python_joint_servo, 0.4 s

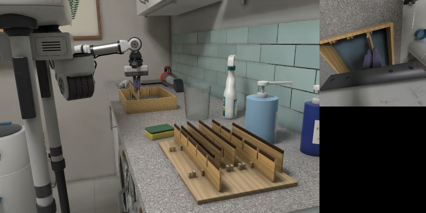R joints -110 101 76 119 74 97 79, 508 304 1015, 0 1 -100, -100 2 0, 3. Torso joints 629. Base. Camera 290 -968 1248, 24 94 -24, 97 -26 -3
arm.servo_j([-1.916, 1.759, 1.320, 2.085, 1.292, 1.694, 1.379])
arm.gripper.move(0.003)
torso.move(0.629)
base.move(0.000, 0.000, 0.000)

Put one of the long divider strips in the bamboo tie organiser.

arm.servo_j([-1.921, 1.711, 1.398, 2.122, 1.373, 1.645, 1.369])
arm.gripper.move(0.000)
